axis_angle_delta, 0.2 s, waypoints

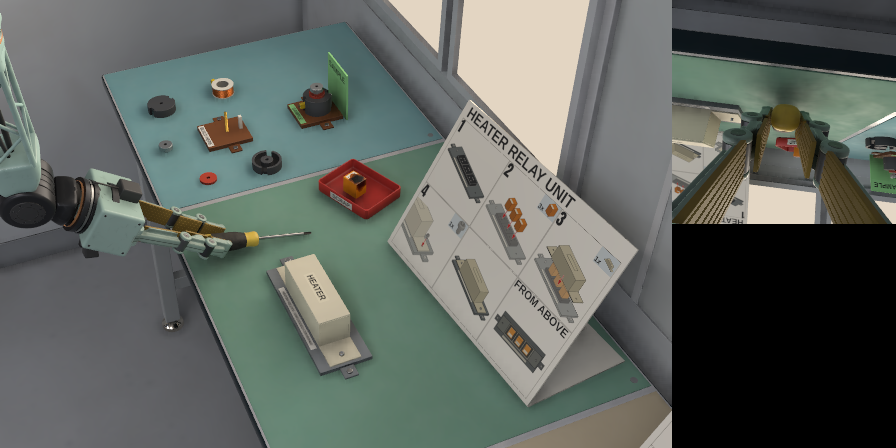R 685 -516 45, -3 -83 -56, 100 -3 -1, 32. Base. Camera -566 -240 1206, 69 -28 -67, -38 -93 0

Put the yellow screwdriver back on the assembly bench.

position: 0.0 0.4 -1.8; rotation: 0.92 -0.40 0.00 1.3; gripper: 0.0
base: 0.0 0.0 0.0
